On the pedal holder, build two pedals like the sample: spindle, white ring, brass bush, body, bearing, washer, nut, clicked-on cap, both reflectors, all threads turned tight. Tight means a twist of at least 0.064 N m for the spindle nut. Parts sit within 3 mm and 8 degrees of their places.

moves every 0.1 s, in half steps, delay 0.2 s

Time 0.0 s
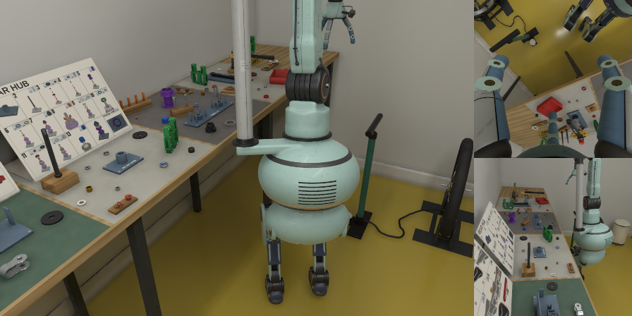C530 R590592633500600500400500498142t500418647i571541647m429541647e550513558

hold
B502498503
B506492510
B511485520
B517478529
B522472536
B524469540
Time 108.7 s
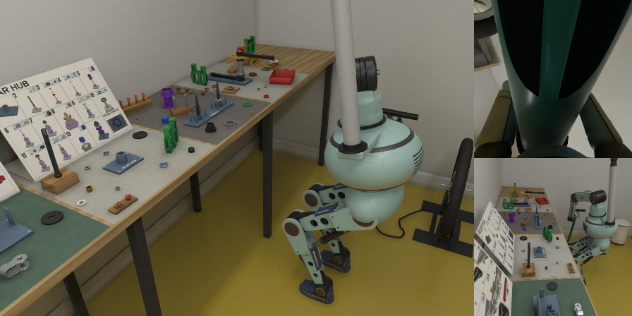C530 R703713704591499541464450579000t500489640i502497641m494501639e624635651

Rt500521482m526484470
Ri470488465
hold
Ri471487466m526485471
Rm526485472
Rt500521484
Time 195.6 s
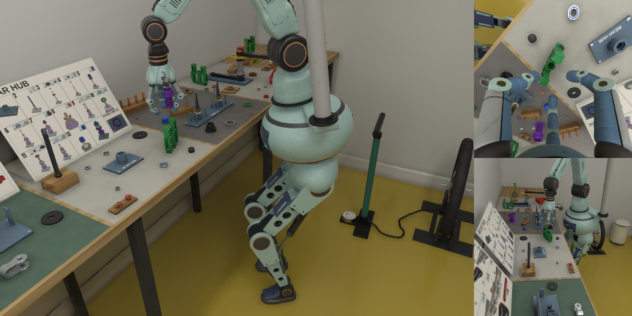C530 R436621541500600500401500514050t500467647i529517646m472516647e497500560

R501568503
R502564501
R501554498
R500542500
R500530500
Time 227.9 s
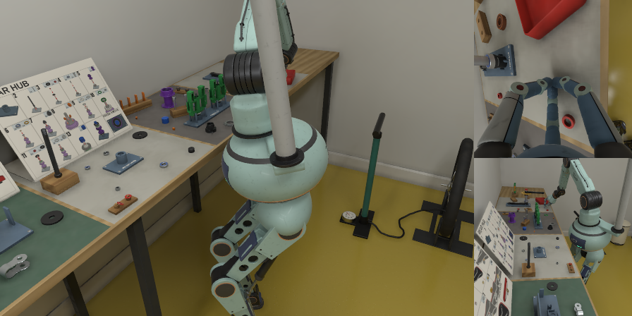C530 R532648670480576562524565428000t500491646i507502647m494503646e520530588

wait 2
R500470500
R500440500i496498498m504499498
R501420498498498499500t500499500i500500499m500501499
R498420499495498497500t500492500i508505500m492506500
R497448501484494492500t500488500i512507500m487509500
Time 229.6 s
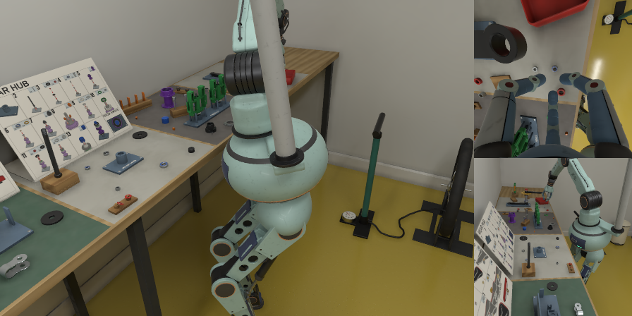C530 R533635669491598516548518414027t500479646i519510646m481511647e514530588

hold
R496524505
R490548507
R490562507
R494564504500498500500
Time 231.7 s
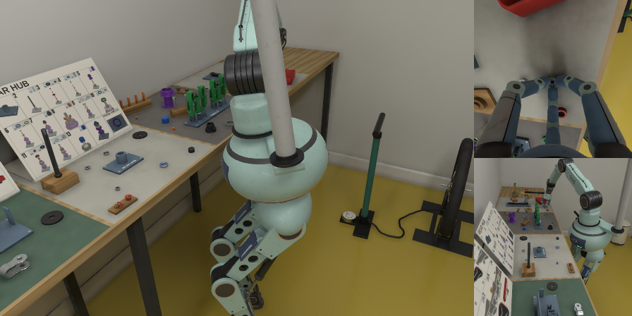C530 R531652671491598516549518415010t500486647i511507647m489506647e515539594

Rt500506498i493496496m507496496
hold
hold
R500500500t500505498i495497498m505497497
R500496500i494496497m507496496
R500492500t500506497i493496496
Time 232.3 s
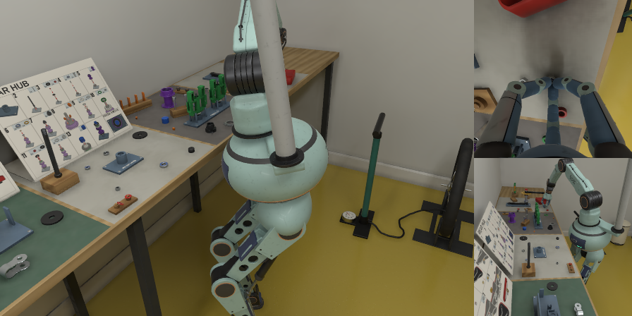C530 R531652671491598516549518415003t500488646i507504645m493504645e515539594

R500486500t500507496i492495495m509495495
R500468500t500508496i491495494m510494494
R500446500t500509495i490494493m511494493
R500418500t500510495i489493493m512493492
R498398499500498500500t500511494i488493492
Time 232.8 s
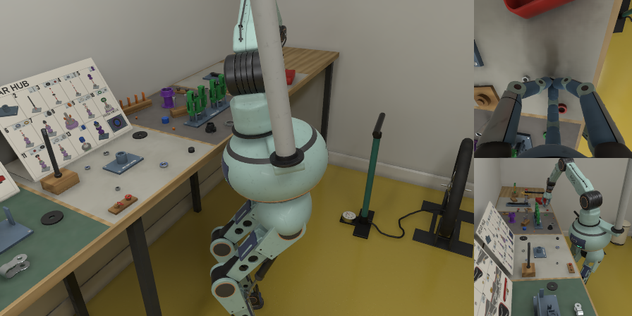C530 R531646671491598516549518415002t500488646i507504645m493504645e514535592

R487410490498488499500i487492491m514492491
R473432481497474497500t500512493i486492490m515491490
R462448473496460494500
R453456469496450494500t500514492i484491489m516490488
R447464462496444494500
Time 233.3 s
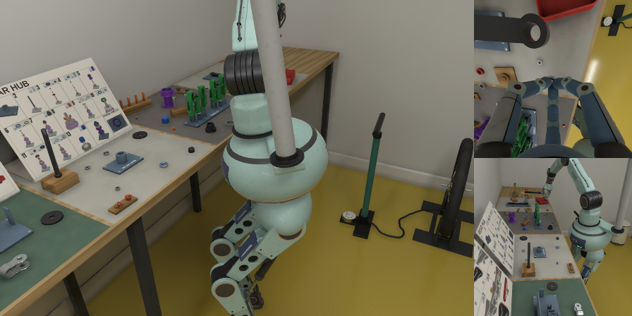C530 R527624668491599514560516422002t500488646i507504645m493504645e510523584

R442468460495440496500
R441474457495438496500
R440478459497436497500
R441482457496436498500
R441484457494436499500
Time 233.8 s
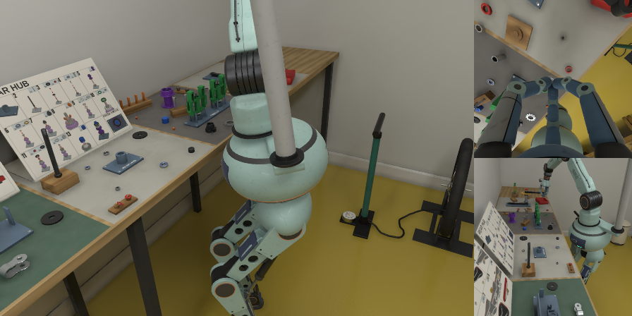C530 R512616657492599506593510465002t500488646i507504645m493504645e501515576

R441488457494436499500
R442492460495438502500
R442494460497438503500
R441494457496438505500
R439498456496438505500
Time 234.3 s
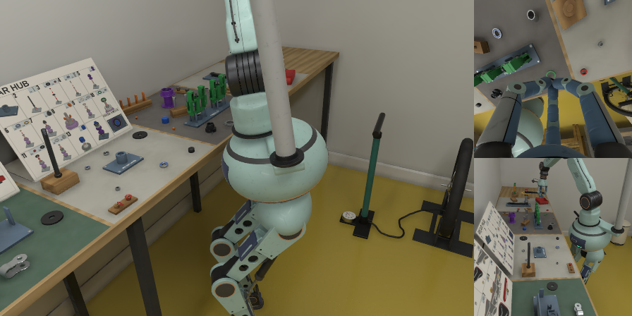C530 R496612645491600497597509524002t500488646i507504645m493504645e493510569

R440504459496438505500
R445508461495442506500
R451510464497446507500
R457510469497454507500
R465508475497462505500
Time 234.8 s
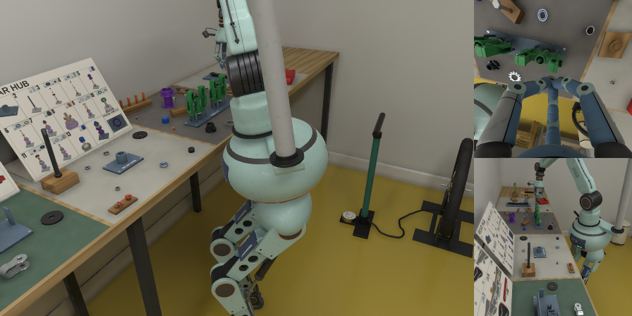C530 R480613634491599489568514572002t500488646i507504645m493504645e486508565

R480504486498478504500
hold
R500500500
hold
hold
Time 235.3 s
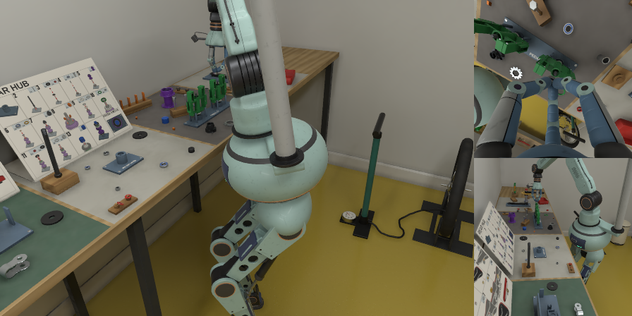C530 R474614629491599486550517585002t500488646i507504645m493504645e484508564

hold
hold
R501500503
hold
R500500500
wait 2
R504518502
R505534503
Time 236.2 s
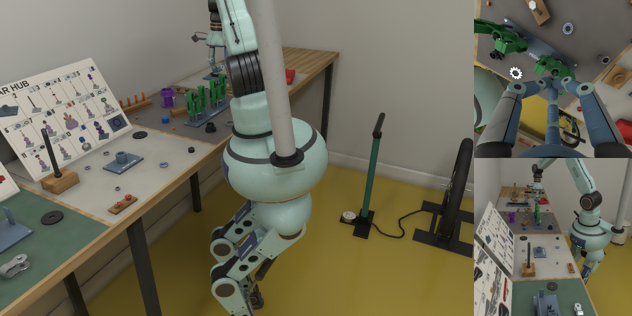C530 R474614629491599486550517585002t500488646i507504645m493504645e484508564

R505540504
R503536503
R500528500
R501522498
R500516500
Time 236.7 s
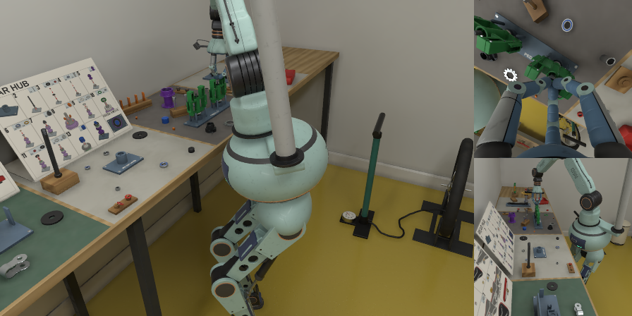C530 R475623630491599485550517585002t500488646i507504645m493504645e484512569

R500514500
R500508500
hold
hold
R502504501
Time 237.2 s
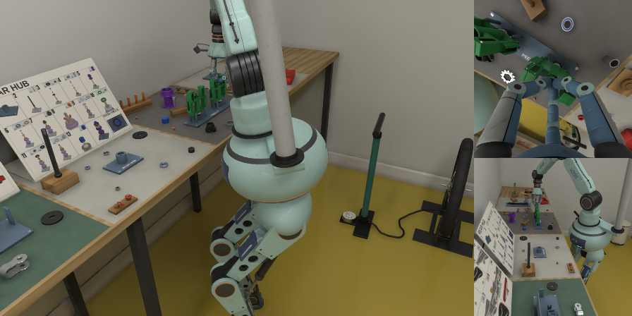C530 R475626630491599486550517585002t500488646i507504645m493504645e484513570

R501504503t500510495i489493493m512493492
Rt500503498i498498498m502499498
R502500501t500498500i505502501m495502501
R502476501t500497501i506503502m494503502
R498446495t500491502i510506502m490506502
R478426472500502500500t500492501i509505501m491505501
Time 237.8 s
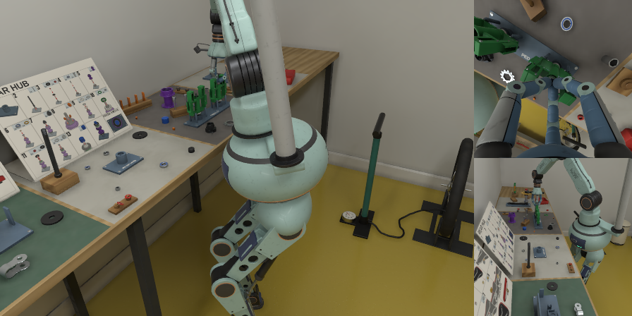C530 R475624631491599485550517585007t500487646i510505645m490505646e484512569

R456426447500506500500i506503500m494503500
R436448424500510500500
R425474410498512499500
R420492406498512499500
R421498404500512500500
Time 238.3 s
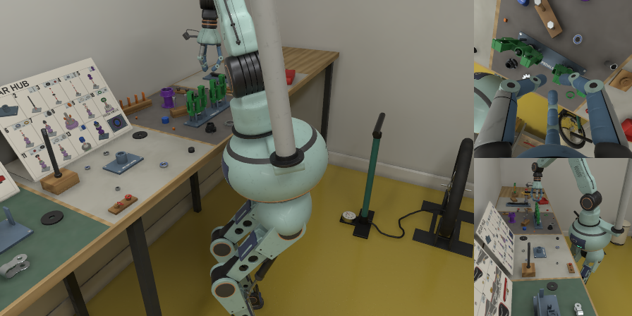C530 R462609615490599487555516582025t500479647i518510646m482510647e481502551

R420500401500512500500
R419500403499512502500
R419504403497512501500
R419508403497512501500
R420512406499512502500
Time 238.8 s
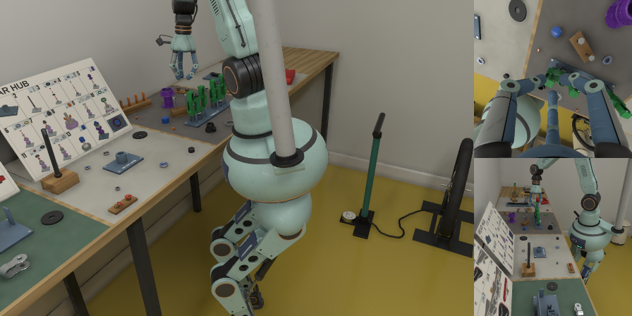C530 R440609589489599488564516575025t500479647i518510646m482510647e477497533

R420516406499512502500
R420520406499512502500
R420520406499512502500
R418520405499512502500
R420520406499512502500
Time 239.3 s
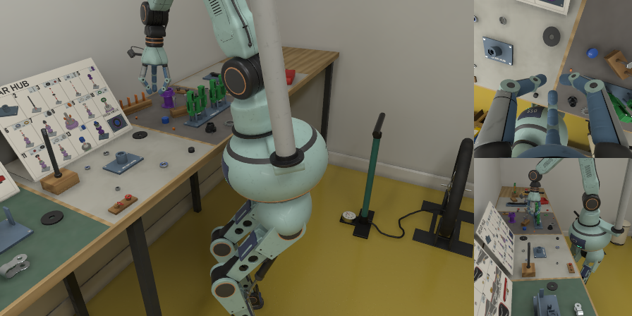C530 R418614563488599489572516567025t500479647i518510646m482510647e474496524

R420520406497512501500
R418520405497512501500
R418520405499512502500
R419522403499512502500
R420524406499512502500
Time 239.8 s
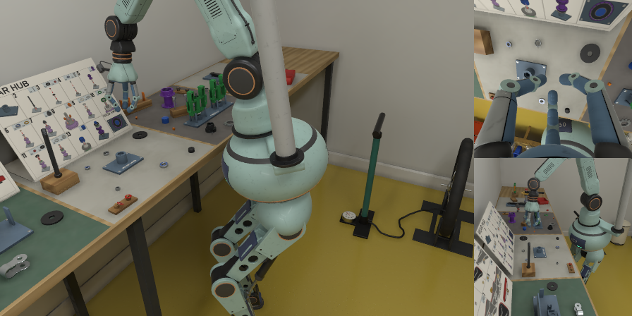C530 R397619537487599491579516559025t500479647i518510646m482510647e465499520

R419528408499512502500
R425540415499510502500
R434554423499508502500
R455558450499506502500
R477554474
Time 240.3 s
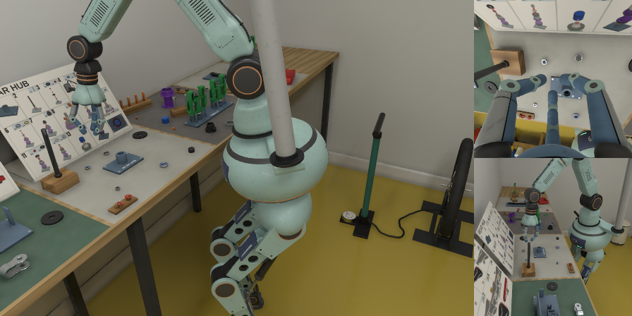C530 R377628514486599492585516550025t500479647i518510646m482510647e450508514

R491532491
R496512498
hold
hold
R501524498
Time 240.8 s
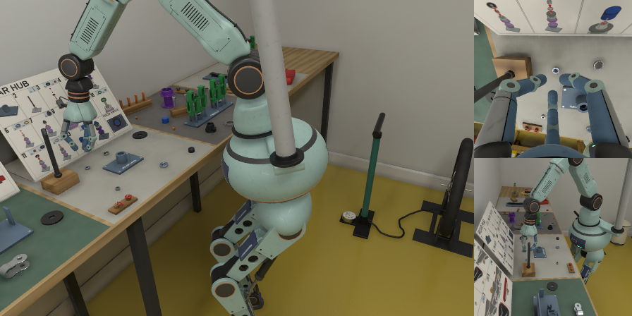C530 R373636510485599492585517549025t500479647i518510646m482510647e444513512

R502550496
R502562496
R501562498
R500550500
R500536500
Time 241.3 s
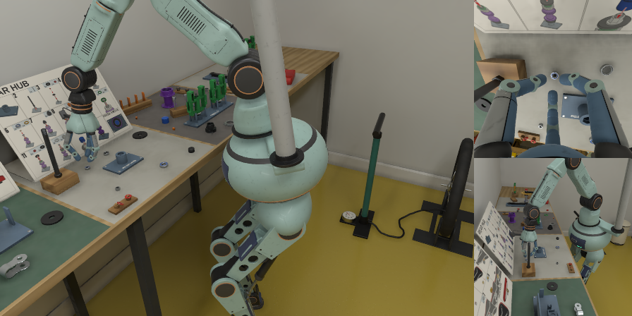C530 R374648509485599492585517549025t500479647i518510646m482510647e437519512

R500518500499502502500
hold
R500502500500500500500
hold
Rt500505500i496499500m504499500
hold
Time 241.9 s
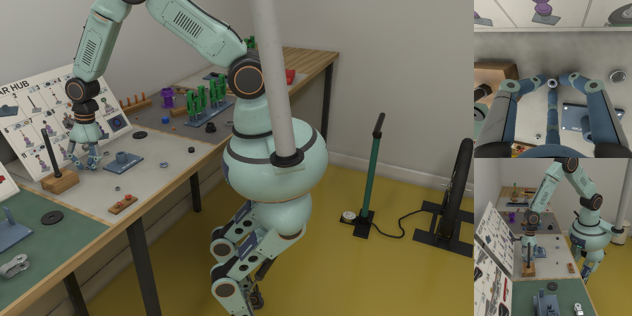C530 R374652509485598492586517549025t500479647i518510646m482510646e435521512

Rt500505500m504498500
Rt500505500i497498500m504498500
R500500500t500505500i497498501
Rt500505500i497498501m503498501
Rt500500499i501500500m504498500
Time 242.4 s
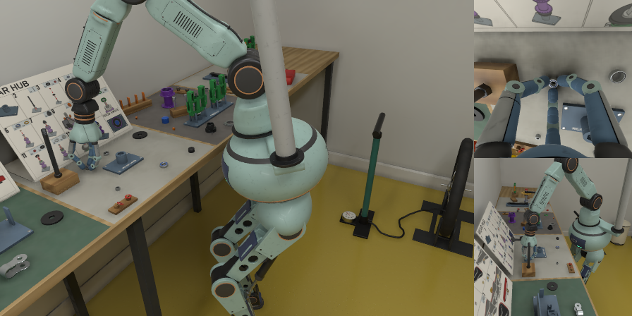C530 R374652509485598492586517549013t500487647i514508646m487507646e435521512

Rt500503498i496498498m504498498
Rt500506497i492496496m507496496
Rm505497496
Ri492496496
Ri495497497
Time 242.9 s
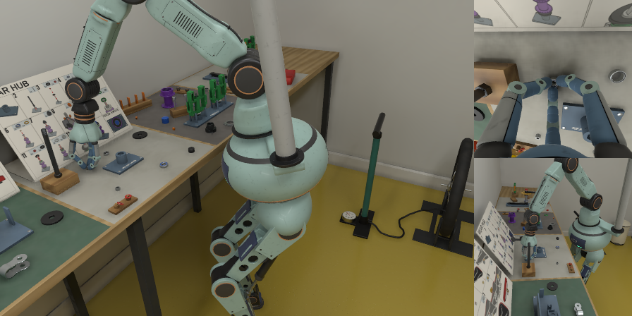C530 R374652509485598492586517549006t500492645i511506646m490505645e435521512

Ri497498498m503500499
Ri497498499m503499499
Rt500503498i495498498m504499498
R500502500t500504498m506498498
R500500500t500505498i493497497m507497497
R500496500t500506497i492496496m508497496
R500494500t500507496i491495495m508496495
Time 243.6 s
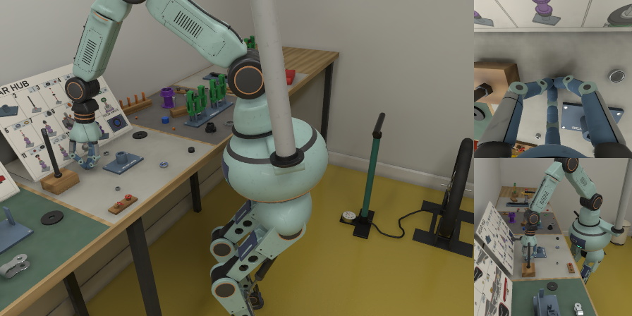C530 R374652510485598492586517549003t500491645i509505645m491504645e435521512

R500480500m509495494
R500458500t500508495i490494493m510495493
R500430500t500509495i489493493m511494493
R500406500t500510494i488493492m512493492
R511396514500498500500t500511494i487492491m513493492
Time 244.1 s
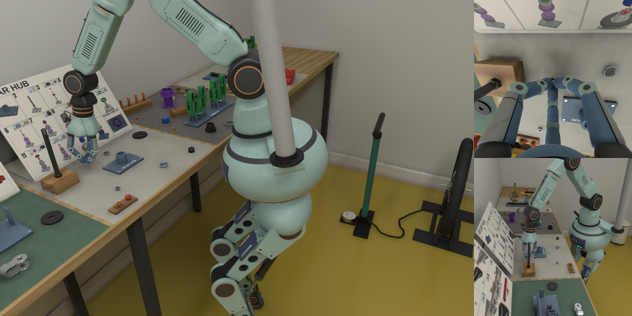C530 R374643509485598492586517549003t500491645i509505645m492504644e440516512

R535406538500494500500i486492491m514492491
R557426562499490497500t500513493i485491490m515492490
R570450577499486497500
R578470585501484498500
R580480588501486498500
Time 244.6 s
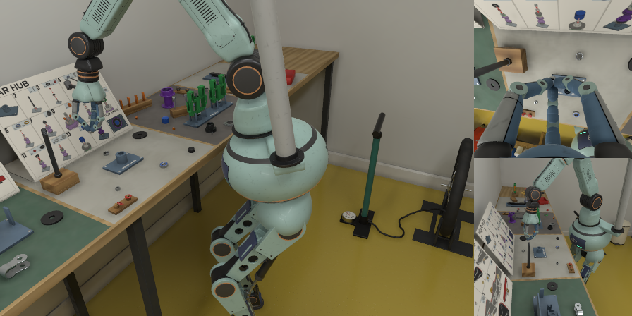C530 R385621521485598490582518555003t500491645i509505645m492504644e459502516

R580482588501486498500
R582482589501484498500
R582484589501484498500
R582484589501484498500
R581482591501484498500
